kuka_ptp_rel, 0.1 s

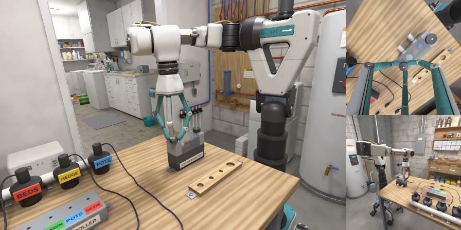R joints 99 46 -102 105 -87 82 140, 476 -140 108, 0 0 -100, -15 99 0, 26, tips 0 -19 199, 17 10 199, -13 15 199. Torso joints 386. Base. Camera 858 274 365, -65 -70 -30, -71 70 -7

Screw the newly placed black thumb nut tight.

GRIP(35.8)
SET_thumb({thumb_x 0.0, thumb_y -5.6, thumb_z -0.1})
SET_index({index_x 4.2, index_y 2.2, index_z -0.2})
SET_middle({middle_x -6.5, middle_y 2.0, middle_z -0.2})
